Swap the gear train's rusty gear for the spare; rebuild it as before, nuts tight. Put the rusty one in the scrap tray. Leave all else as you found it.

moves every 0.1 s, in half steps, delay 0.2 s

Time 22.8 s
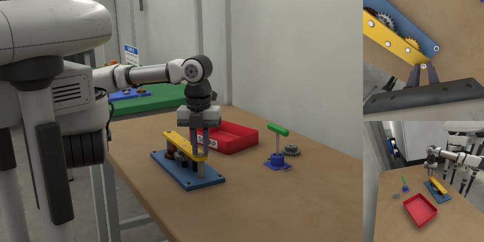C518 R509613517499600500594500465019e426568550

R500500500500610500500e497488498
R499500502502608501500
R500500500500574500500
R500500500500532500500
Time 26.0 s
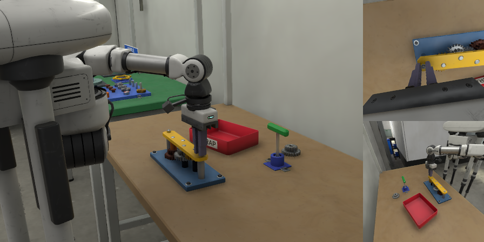C518 R508613517499600500441499581012e423549544

R502502501501390498500e498496499
R502502501501390498500e499506502
R502502501500390500500e498496499
R502502501500394500500
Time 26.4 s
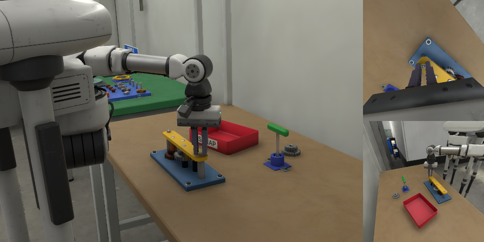C518 R508613517499600500401499513012e423549545

R502502501500426500500
R500502500500468500500
hold
hold
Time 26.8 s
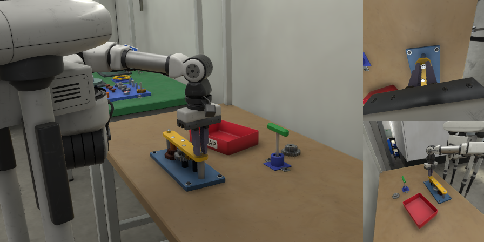C518 R509613517499600500416499446012e423546543

R500502500500502500510
R500502500500502500507
hold
hold
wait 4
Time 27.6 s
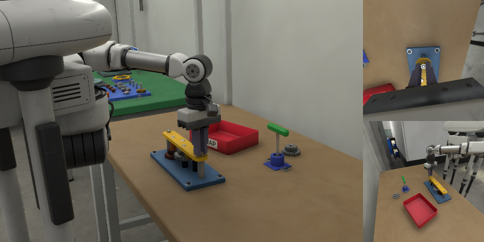C518 R509613517499600500418499443018e423545543

R500500500500502500500
R500500500500536500500
R500500500500580500500e503538515
R502500501500604500500
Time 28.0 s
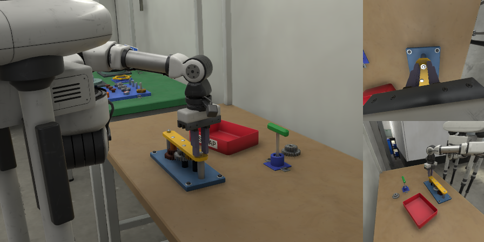C518 R508613517499600499416499446019e423545543

R502500501500608500500
R500500500500610500500
R498500499500610500500
R500500500500610500500e506544512
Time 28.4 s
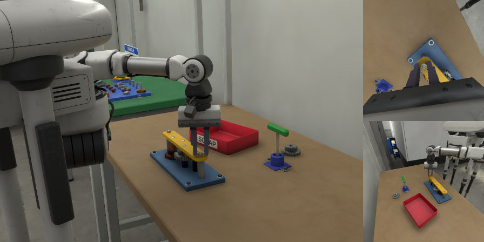C518 R509613517499600500402499517019e424554546

R500500500500610500500
R499500502500610500500
R500500500500610500500
R500500500500610500500e503510502
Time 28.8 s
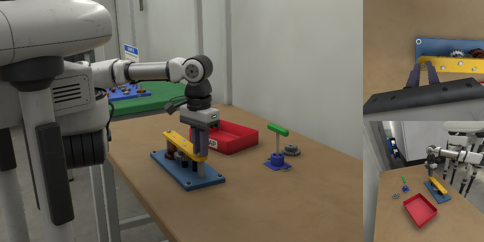C518 R509613517499600500444500583019e425562548

R500502500500610500500e500500500
R500500500500610500500
R500500500500610500500e500500500
R500500500500610500500e498494499
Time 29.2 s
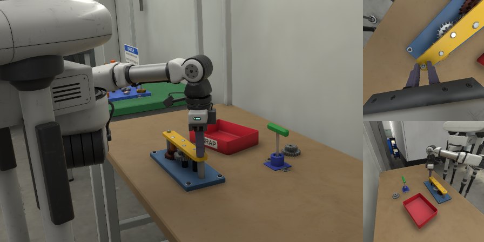C518 R509613517499600500521500598019e425566549

R498500499500610500500
R500500500500610500500e500502500
R502500501500610500500e498492499
R500500500500610500500
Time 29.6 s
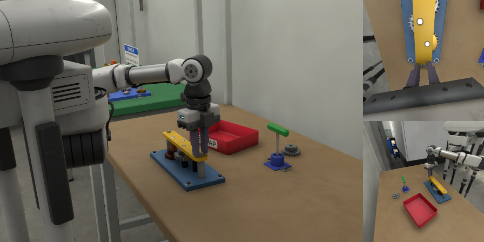C518 R509613517499600500580501560019e426567550

R500500500500610500500e498494499
R500500500502610501500e498488499
R500500500502610501500
R500500500500610500500e501498498
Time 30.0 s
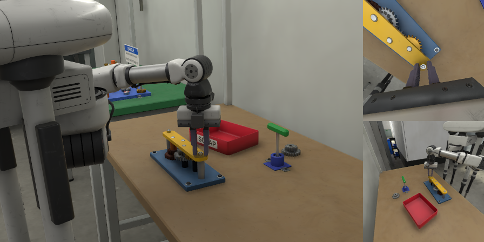C518 R509613517500600500597500475019e426567549

R500500500500610500500
R498500499500610500500e504510501
R500502500499608502500
R500500503500574500500
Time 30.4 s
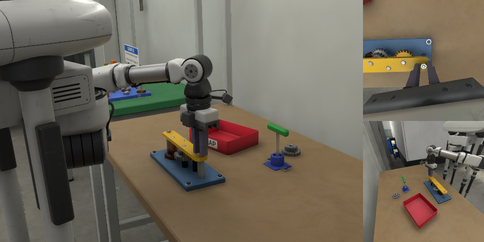C518 R509613517499600500557500418019e426567549

R500500500500530500500
hold
R500500500500500500490
hold
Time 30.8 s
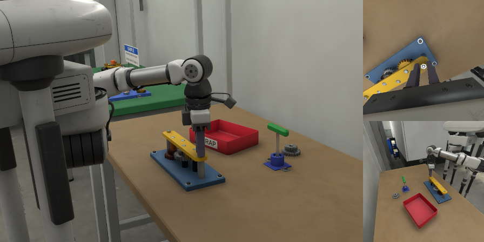C518 R509613517499600499508500400019e426571550

hold
hold
R500500500500496500500
R500500500500464500497
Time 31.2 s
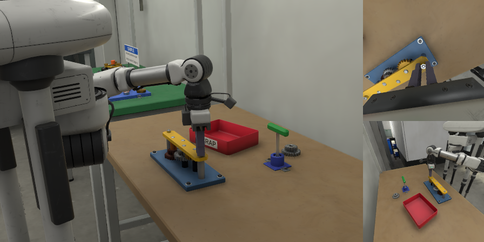C518 R509613517499600500507500400012e426571550

R500500500500422500497
R500500500500396500497
R500500500500390500497
R500500500500390500505
